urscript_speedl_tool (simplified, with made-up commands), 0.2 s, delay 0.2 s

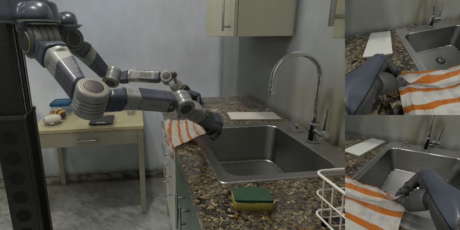R 141 368 1056, 0 82 58, 99 -9 12, 0, tips 16 43 124, 23 51 126, 7 49 126, -13 47 122, -28 49 109. L 110 366 1356, 14 82 -56, -99 8 -12, 0, tips 13 -48 124, 22 -52 126, 2 -53 128, -12 -47 122, -28 -49 109. Base. Camera 1334, 0 27 96, 100 1 0

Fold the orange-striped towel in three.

right: speedl(in_tool([0.001, 0.016, 0.000, -0.03, 0.13, -0.04]), a=5)
right: rq_move(253)
right: set_thumb([0.000, 0.000, 0.000])
right: set_index([0.000, 0.000, 0.000])
right: set_middle([0.000, 0.000, 0.000])
right: set_ring([0.000, 0.000, 0.000])
right: set_little([0.000, 0.000, 0.000])
left: speedl(in_tool([-0.001, -0.006, 0.001, 0.04, 0.13, 0.04]), a=5)
left: rq_move(255)
left: set_thumb([0.000, 0.000, 0.000])
left: set_index([0.000, 0.000, 0.000])
left: set_middle([0.000, 0.000, 0.000])
left: set_ring([0.000, 0.000, 0.000])
left: set_little([0.000, 0.000, 0.000])
set_base([0.000, 0.000, 0.00])
